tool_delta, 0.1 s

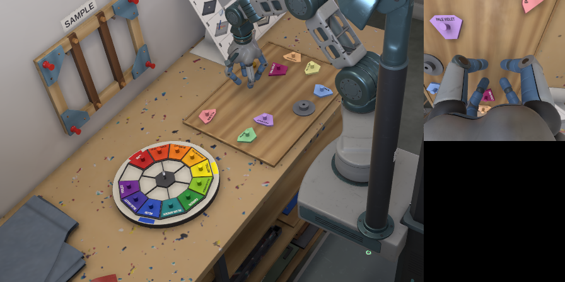R -52 1303 1530, 0 100 0, -23 0 97, 42, tips 0 -31 158, 30 0 157, 0 30 157, -30 0 158. Base. Camera 1388, -9 72 69, 99 13 0

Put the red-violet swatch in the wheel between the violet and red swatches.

R442536499500499502501t500500500i501500499m500500499r500500500 B500500500
